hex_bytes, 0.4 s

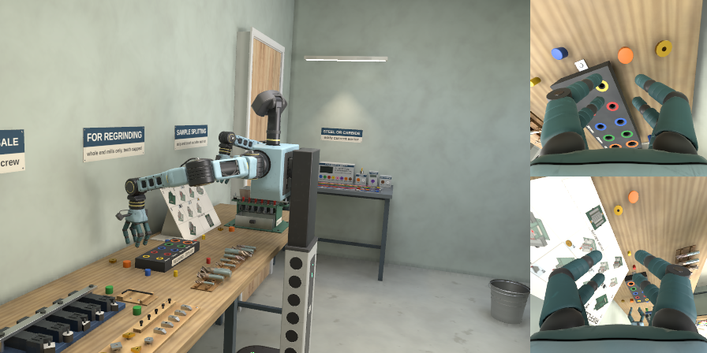R -215 351 2251, -12 98 -16, 80 0 -59, 42, tips 19 -29 131, 19 29 131, -19 29 131, -19 -29 131. L -481 524 1692, 0 100 0, -80 0 60, 42, tips 18 29 131, 19 -29 131, -19 -29 131, -19 29 131. Base. Camera 623, 1 14 99, 100 -5 0

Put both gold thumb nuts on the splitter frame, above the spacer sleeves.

8637E89A08008008009FC80080080080080080080080080080080080081E87B7708088028009FA8008008008008008008008008008008008008007FF800
